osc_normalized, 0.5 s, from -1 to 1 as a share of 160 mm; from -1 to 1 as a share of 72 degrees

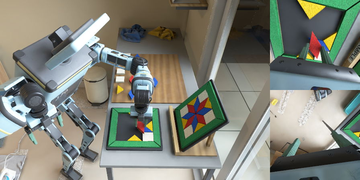R 332 -317 251, 0 0 -100, 20 98 0, 110. L 565 55 56, -1 0 -100, 88 47 -1, 39. Base. Camera 927 -615 988, -38 64 -67, 86 51 0

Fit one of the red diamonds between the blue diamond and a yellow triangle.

[0.000, 0.000, 0.000, 0.000, 0.000, 0.000, -1.00, 0.019, -0.166, -0.049, -0.003, 0.000, 0.024, 0.40, 0.000, 0.000, 0.000]
